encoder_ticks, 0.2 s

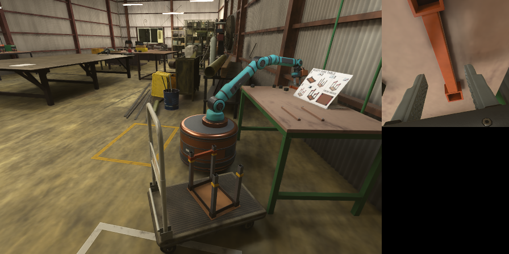R joints -25 46 51 -19 88 106, 992 349 784, 6 -34 -94, 98 18 0, 50. Base. Camera -163 -1858 1214, -1 91 -40, 100 1 1
1766,2569,2629,1829,3054,3255,50,0,0,2048

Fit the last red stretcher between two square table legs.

1769,2569,2653,1828,3029,3261,50,0,0,2048
